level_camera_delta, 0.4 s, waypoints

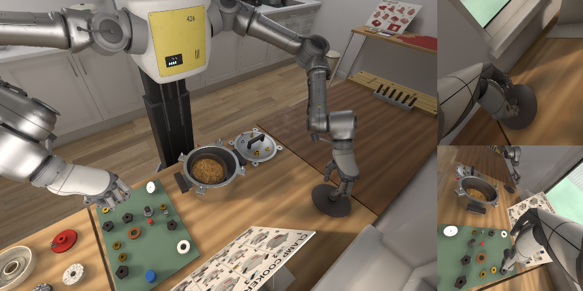R -264 470 262, 0 100 0, 100 0 4, 22, tips 15 23 122, 17 76 123, 7 47 81, -11 43 71. L 419 613 414, -1 100 1, -23 -1 97, 41, tips 14 -23 134, 26 -79 135, 7 -80 135, -11 -44 71. Base. Camera 703, 1 71 71, 100 -2 0

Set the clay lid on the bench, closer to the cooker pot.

R500500500500500500497t500503500i500500500m500500499r500500501 L529519488499491499501t500501500i500500500m500500500r500500500 B500500500
